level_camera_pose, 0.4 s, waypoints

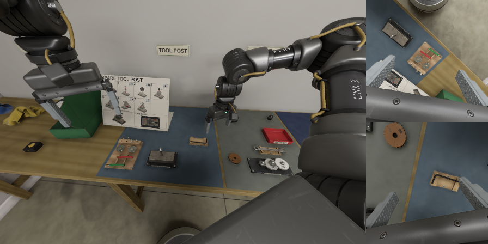R 165 413 414, 0 100 0, -92 0 -40, 110. L -237 205 249, 0 100 0, -91 0 -40, 110. Base. Head -24 42. Camera 571, 0 68 74, 100 0 0
R541603353500600500408500460110 L441551312500600500409500460110 B500500500 E500500

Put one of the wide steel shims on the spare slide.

R542603353500600500408500460110 B539498439
